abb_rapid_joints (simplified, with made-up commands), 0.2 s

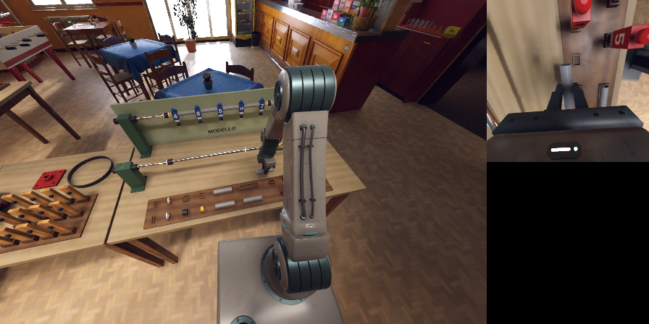R joints -1 32 -3 118 4 30 77, 501 -13 101, 0 0 -100, -99 -13 0, 20. Torso joints 537. Base. Camera 1 143 765, 65 -6 -76, -9 -100 0
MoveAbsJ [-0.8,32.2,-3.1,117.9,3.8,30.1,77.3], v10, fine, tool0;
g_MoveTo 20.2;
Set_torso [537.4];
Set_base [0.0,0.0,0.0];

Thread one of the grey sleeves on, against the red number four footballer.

MoveAbsJ [6.1,33.3,-2.0,112.9,2.1,33.9,72.9], v300, fine, tool0;
g_MoveTo 0.0;
